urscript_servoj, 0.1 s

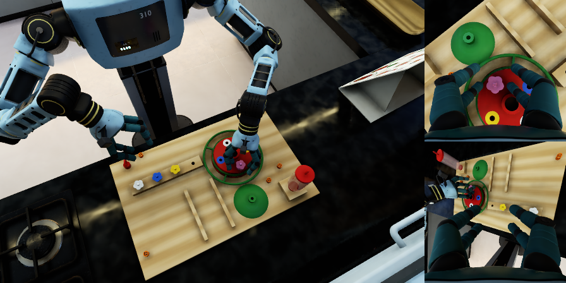R joints 49 49 -31 129 -103 90 -30, 443 -117 253, 36 47 -81, 13 -88 -45, 46, tips 19 -31 131, 19 31 131, -19 31 131, -19 -31 131. L joints 39 43 -45 104 -127 71 -87, 552 152 70, 42 -31 -85, -64 -77 -3, 50, tips 19 33 131, 19 -33 131, -19 -30 130, -19 29 130. Torso joints 795. Base. Camera 805 -77 880, -41 20 -89, 42 91 1
servoj([0.8619, 0.8609, -0.5377, 2.2594, -1.7909, 1.5665, -0.5228]) # right
rq_move(150) # right
set_thumb([0.019, -0.031, 0.131]) # right
set_index([0.019, 0.031, 0.131]) # right
set_middle([-0.019, 0.031, 0.131]) # right
set_ring([-0.019, -0.031, 0.131]) # right
servoj([0.6818, 0.7515, -0.7822, 1.8194, -2.2117, 1.2341, -1.5180]) # left
rq_move(142) # left
set_thumb([0.019, 0.033, 0.131]) # left
set_index([0.019, -0.033, 0.131]) # left
set_middle([-0.019, -0.030, 0.130]) # left
set_ring([-0.019, 0.029, 0.130]) # left
set_torso([0.795])
set_base([0.000, 0.000, 0.0000])

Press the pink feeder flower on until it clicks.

rq_move(149) # right
set_thumb([0.019, -0.032, 0.131]) # right
set_middle([-0.019, 0.032, 0.131]) # right
servoj([0.7089, 0.7557, -0.7709, 1.8347, -2.1903, 1.2697, -1.5107]) # left
rq_move(141) # left
set_middle([-0.019, -0.032, 0.131]) # left
set_ring([-0.019, 0.033, 0.131]) # left
set_base([0.000, 0.000, 0.0001])
